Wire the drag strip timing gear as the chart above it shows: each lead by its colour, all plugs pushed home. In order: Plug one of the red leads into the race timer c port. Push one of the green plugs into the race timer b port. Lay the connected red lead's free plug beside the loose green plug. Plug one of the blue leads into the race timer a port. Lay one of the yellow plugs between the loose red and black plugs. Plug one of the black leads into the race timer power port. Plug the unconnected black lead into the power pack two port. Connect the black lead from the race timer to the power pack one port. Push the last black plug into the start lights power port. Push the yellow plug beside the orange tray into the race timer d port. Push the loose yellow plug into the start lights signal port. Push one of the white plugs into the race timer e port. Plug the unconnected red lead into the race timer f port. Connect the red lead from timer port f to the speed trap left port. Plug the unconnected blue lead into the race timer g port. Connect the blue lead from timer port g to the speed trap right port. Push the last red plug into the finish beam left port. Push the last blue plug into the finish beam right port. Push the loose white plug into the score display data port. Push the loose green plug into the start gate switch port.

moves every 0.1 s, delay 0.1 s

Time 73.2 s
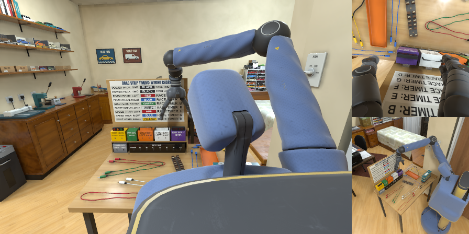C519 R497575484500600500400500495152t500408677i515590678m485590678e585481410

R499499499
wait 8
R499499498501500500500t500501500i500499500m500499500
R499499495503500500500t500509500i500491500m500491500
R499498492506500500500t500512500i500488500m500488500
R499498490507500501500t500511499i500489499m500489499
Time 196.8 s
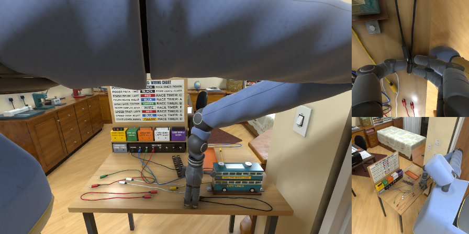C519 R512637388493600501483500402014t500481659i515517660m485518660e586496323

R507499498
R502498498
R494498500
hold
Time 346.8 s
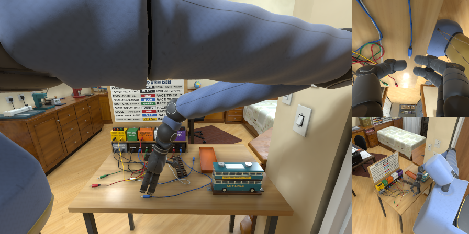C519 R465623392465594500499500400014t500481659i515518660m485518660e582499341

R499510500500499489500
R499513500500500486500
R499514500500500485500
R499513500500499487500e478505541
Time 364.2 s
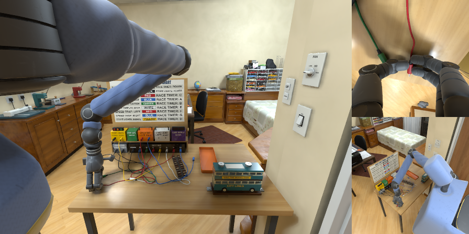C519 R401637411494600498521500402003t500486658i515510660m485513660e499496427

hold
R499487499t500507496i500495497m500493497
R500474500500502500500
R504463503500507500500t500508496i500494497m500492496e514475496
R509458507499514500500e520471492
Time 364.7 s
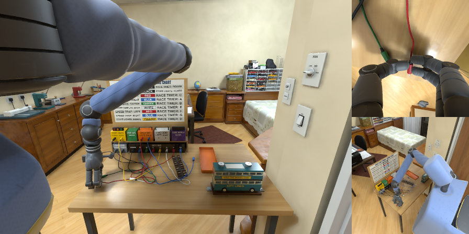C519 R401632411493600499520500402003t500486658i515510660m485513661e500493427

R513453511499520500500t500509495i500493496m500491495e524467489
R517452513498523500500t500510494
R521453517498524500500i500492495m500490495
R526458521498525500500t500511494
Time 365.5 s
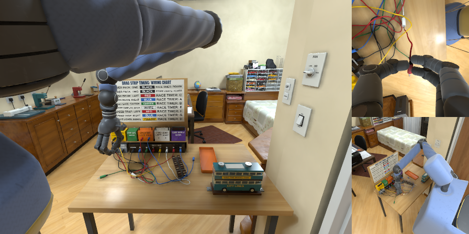C519 R421597425491600500457496410003t500486659i515509660m485514661e527470411

R538478532499524500500
R537481532499525500500e528495477
R538486535499526500500e525498479
R538491537499527500500e523502481
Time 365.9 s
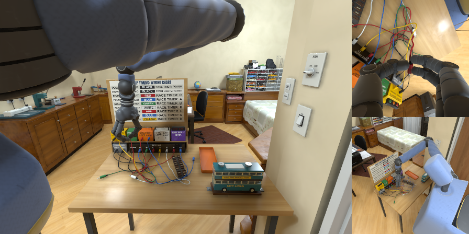C519 R438588439490600501427494431003t500486659i515509660m485514661e541467400

R538498539500528501500e517508485
R536504539500528501500e513509489
R533514537500527501500
R529525533501524500500
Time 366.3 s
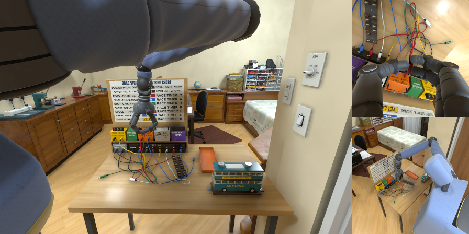C519 R454587455489599504406491466003t500486659i515509660m485514661e548468393

R523536525501519500500
R517541518501514500500
R512536512501510500500e498520504
R507525507502506500500
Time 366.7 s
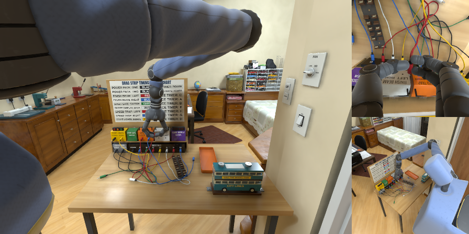C519 R465602467490599506401490495003t500486659i515509660m485514661e550478393

R502512503
R500504499
Rt500509495i500493496m500490495
Rm500491495
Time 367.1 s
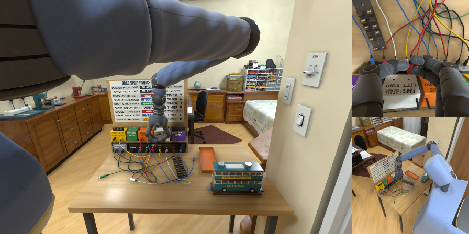C519 R468609470490599508401490501003t500486659i515509660m485514661e549481394

hold
hold
hold
R499500503500501500500t500511494i500492495m500489495
R499502507
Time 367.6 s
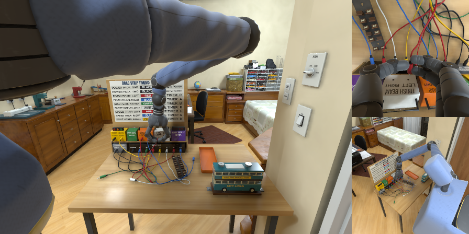C519 R468609470490599508401490501003t500486659i515509660m485514661e549481394

R499503509t500511493i500491495m500489494
R499503508
R499502507500501500500
R499501506
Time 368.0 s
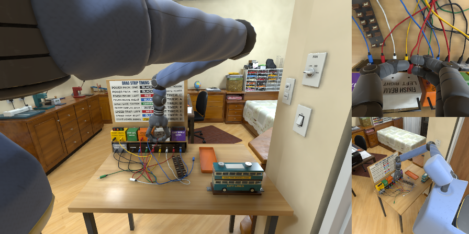C519 R468611474490599508401490502003t500486659i515509661m485513661e547482396

R500499506
R500498505
Rt500512493i500490494m500488494
Rt500513492i500489493m500487493
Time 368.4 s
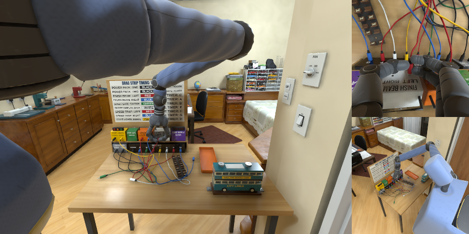C519 R468611476490599508401490502003t500486659i515509661m485513661e546483397

Rt500515490i500488492m500486492
Rm500485492
R499498501
R499498503
R499497506
R499497507
R499496508
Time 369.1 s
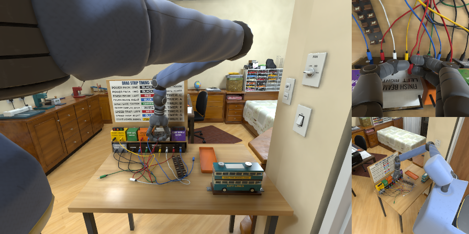C519 R468611477490599508401490502002t500486659i515509661m485513661e546483398

R499496509
R499497509
R499497507
Re497498503
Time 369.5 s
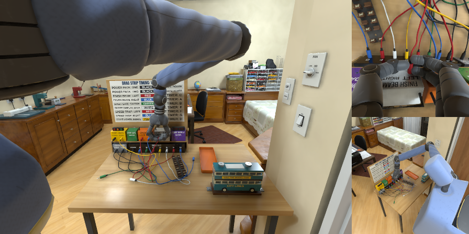C519 R468611478490599507401490502002t500486659i515509661m485513661e545483399

hold
hold
R499497503
R499498500
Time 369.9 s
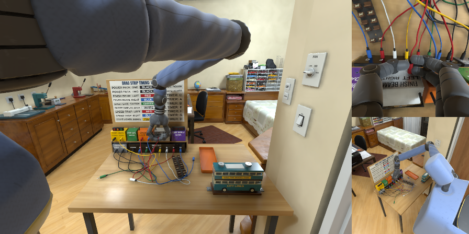C519 R468611479490599507401490502002t500486659i515509661m485513661e544482399

R499498499t500510493i500493495m500491494
R499498498t500499498i500504498m500500497
Rt500492501i500511500m500507499
R499497498t500490501i500512500m500508499
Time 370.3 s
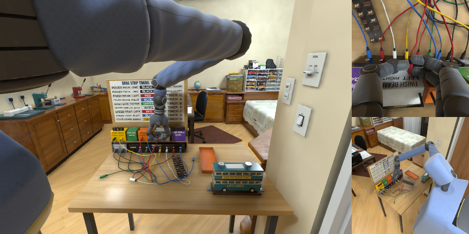C519 R468611479490599508401490502004t500486658i515511659m485514660e545482398

Rt500491501
R499498498t500497499i500504500
Rt500500499
hold
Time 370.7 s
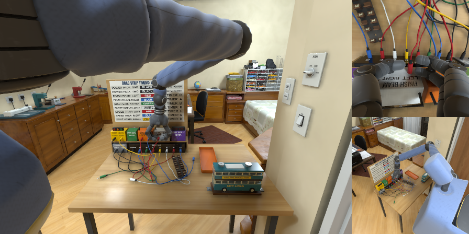C519 R468611478490599508401490502022t500477659i515521660m485521660e545482398

R499497498
R500489494
R502481489t500504500i500496500m500496500
R509478484501501499500t500502499i500498499m500499499
R518481480503501499500t500507497i500495498m500495498
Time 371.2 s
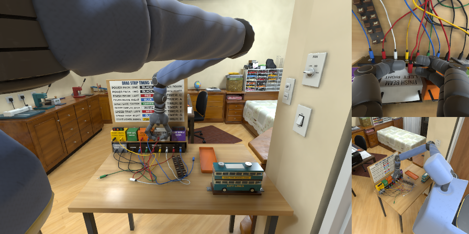C519 R469606475490599508401490502018t500479658i515520660m485520660e549479394

R536488483505503498500t500501500i500499500m500499500e531496467
R552495487508504497500t500505498i500495498m500495499e535501460
R560499488509504496500t500498501i500500501m500500501e537505454
R562502488509505496500t500504499i500496499m500497499e536508452
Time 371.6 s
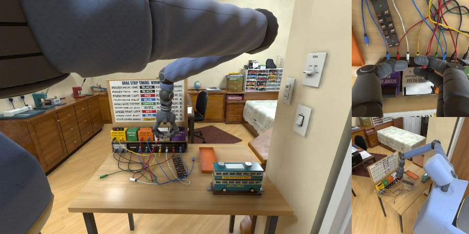C519 R483602469493598516400492505012t500482657i515517659m485518659e559479382

R558511488509505496500t500498502i500502501m500501501e531512455
R554521489509504495500i500502501m500501501
R545534489508503496500
R536539491506502497500i500501501
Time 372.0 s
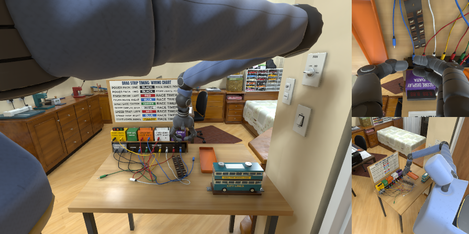C519 R509607465501596529401497511011t500483658i515516659m485517659e572483363

R524533493504502497500
R514522495503501498500
R506511497
hold
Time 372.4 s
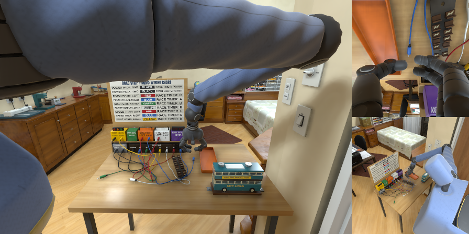C519 R521621462505594534401500514013t500482658i515517660m485517660e576489356

R499499499501500500500
hold
hold
hold
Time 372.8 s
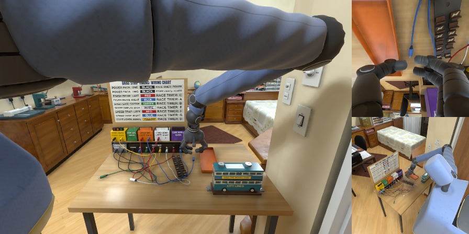C519 R521623462505593535401500514013t500482658i515517660m485517660e576490355

hold
hold
hold
R499497499
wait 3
R496500499497502502500e496498508
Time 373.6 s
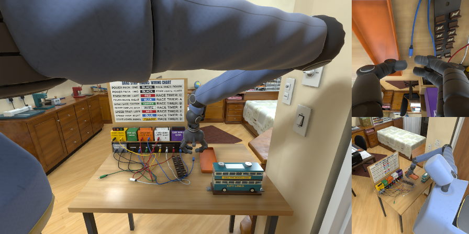C519 R521622462505593535401500514013t500482658i515517660m485517660e576490355

R493503499494504505500e493497513
R489506500491506508500
R488509499488507510500
R488509498488507511500
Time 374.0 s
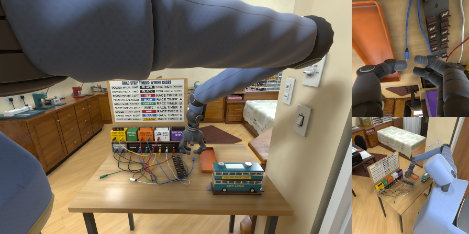C519 R518625462498597526402493520013t500482658i515517660m485517660e574489359

R489508499489506510500
R492510498492504507500
R495513499495502505500
R500512499498501503500
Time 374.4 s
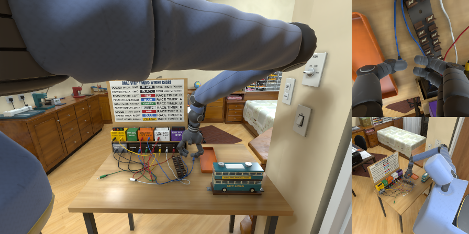C519 R514630461487598513406484530013t500482658i515517660m485517660e571491365

R505508498
R510503498
R512499499
R511498499500500499500
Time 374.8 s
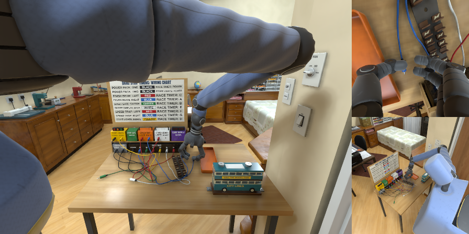C519 R517634461486598512406483530013t500482658i515517660m485517660e571493366

R509500499499500497500
R504503500498500493500e490497516
R499505500497500490500t500499500
R497505500497500489500
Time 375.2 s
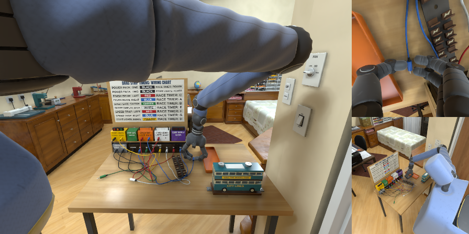C519 R520635461492599510405489530013t500482658i515517660m485517660e570492367

R497504499498500491500
R498501499499500494500
hold
hold
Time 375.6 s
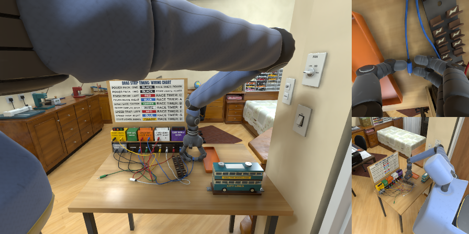C519 R520637461502600507405500531014t500481658i515517660m485517660e565492375

hold
R499499499
hold
hold
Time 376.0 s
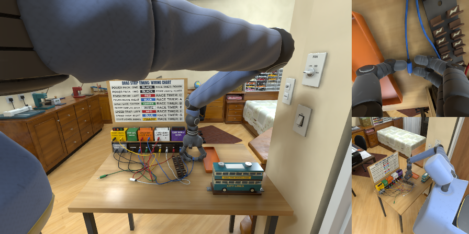C519 R520637461503600507405500531014t500481658i515517660m485517660e565492376

hold
R499498498t500505500i500495500m500496500
R499498497
Ri500495500m500495500
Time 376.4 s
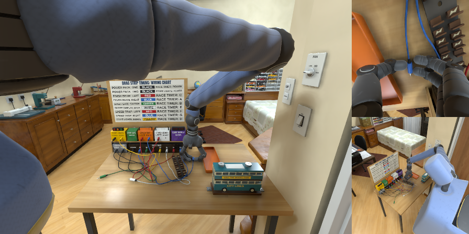C519 R520637461503600507405500531010t500483658i515515660m485516660e565492375

Rt500498500i500495500m500495500
Ri500495500m500501500
Ri500495500
Rt500503499i500499499m500498499
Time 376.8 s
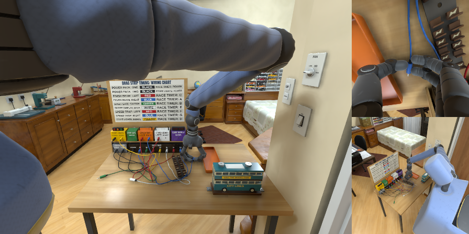C519 R520637460503600507405500531006t500483658i515510660m485513660e565492375

Rt500505499i500500499m500496499
hold
Ri500499499
Ri500498499m500496499
